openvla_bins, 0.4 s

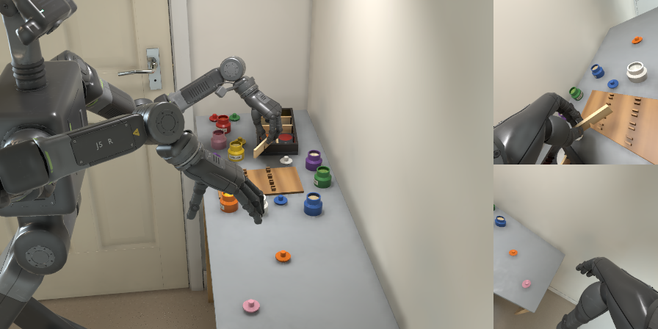R -42 86 1163, 1 85 53, 100 -4 6, 96, tips 15 -12 123, 21 106 124, 4 106 125, -13 107 122, -28 104 102. L 59 -77 1857, 8 86 50, -86 -19 47, 1, tips 15 -39 125, 23 -55 126, 6 -55 126, -11 -43 56, -22 -42 51. Base. Camera 1030, -1 -85 -53

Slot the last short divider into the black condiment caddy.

128 128 128 128 128 128 255 128 128 128 128 128 128 128 128 128 128 128 128 128 128 128 129 120 141 129 78 97 0 128 128 128 128 128 128 128 128 128 128 128 128 128 128 128 128 128 128
